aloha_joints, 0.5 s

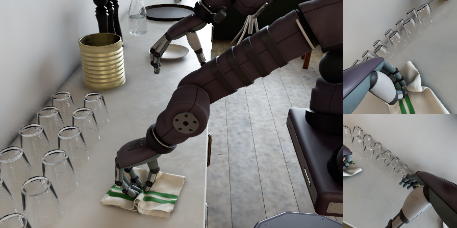R joints -48 18 -5 107 -50 50 68, 551 36 188, 0 0 -100, 100 0 0, 114, tips 15 -24 137, 21 109 141, 4 109 141, -13 110 136, -28 111 118. L joints -9 19 -15 109 -14 16 -6, 620 310 16, 0 0 -100, -99 14 0, 0, tips 14 -30 140, 21 -45 141, 4 -45 141, -13 -42 136, -28 -45 121. Torso joints 450. Camera 485 873 554, 10 -85 -52, -99 -11 0
[-0.151, 0.325, -0.266, 1.899, -0.250, 0.273, -0.113, 0.00, 0.014, -0.030, 0.140, 0.021, -0.045, 0.141, 0.004, -0.045, 0.141, -0.013, -0.042, 0.136, -0.028, -0.045, 0.121, -0.829, 0.311, -0.091, 1.863, -0.880, 0.867, 1.186, 1.00, 0.015, -0.024, 0.137, 0.021, 0.109, 0.141, 0.004, 0.109, 0.141, -0.013, 0.110, 0.136, -0.028, 0.111, 0.118, 0.450]

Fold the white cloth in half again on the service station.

[-0.182, 0.285, -0.261, 1.834, -0.266, 0.419, -0.087, 0.00, 0.016, -0.041, 0.137, 0.020, -0.039, 0.138, 0.004, -0.042, 0.139, -0.013, -0.043, 0.136, -0.028, -0.045, 0.121, -0.830, 0.310, -0.091, 1.864, -0.880, 0.868, 1.186, 1.00, 0.015, -0.024, 0.137, 0.021, 0.109, 0.141, 0.004, 0.109, 0.141, -0.013, 0.110, 0.136, -0.028, 0.111, 0.118, 0.449]
